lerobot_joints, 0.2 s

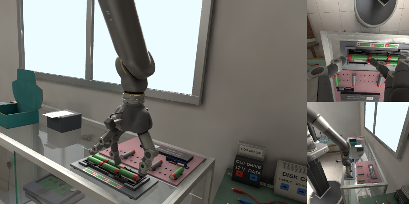R joints 27 36 39 121 -50 42 -92, 512 58 61, 0 0 -100, -52 85 0, 69, tips 0 -47 176, 30 120 161, 0 45 178, -30 123 158. Torso joints 897. Base. Camera 315 -473 352, 43 88 -19, 91 -42 8
{"j1.pos": 26.5, "j2.pos": 36.1, "j3.pos": 39.4, "j4.pos": 120.8, "j5.pos": -49.9, "j6.pos": 42.1, "j7.pos": -92.1, "grip.pos": 45, "thumb_x.pos": 0.0, "thumb_y.pos": -47.2, "thumb_z.pos": 175.8, "index_x.pos": 30.3, "index_y.pos": 119.6, "index_z.pos": 161.5, "middle_x.pos": 0.0, "middle_y.pos": 45.2, "middle_z.pos": 177.9, "ring_x.pos": -30.3, "ring_y.pos": 123.3, "ring_z.pos": 158.0, "t1.pos": 897.1, "forward.pos": 0.0, "left.pos": 0.0, "turn_left.pos": 0.0}

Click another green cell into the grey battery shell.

{"j1.pos": 26.5, "j2.pos": 36.1, "j3.pos": 39.4, "j4.pos": 120.7, "j5.pos": -49.9, "j6.pos": 42.1, "j7.pos": -92.1, "grip.pos": 31, "thumb_x.pos": 0.0, "thumb_y.pos": -35.1, "thumb_z.pos": 175.8, "index_x.pos": 30.3, "index_y.pos": 124.4, "index_z.pos": 157.0, "middle_x.pos": 0.0, "middle_y.pos": 33.0, "middle_z.pos": 177.9, "ring_x.pos": -30.3, "ring_y.pos": 124.6, "ring_z.pos": 157.0, "t1.pos": 897.1, "forward.pos": -0.2, "left.pos": 0.0, "turn_left.pos": 0.0}
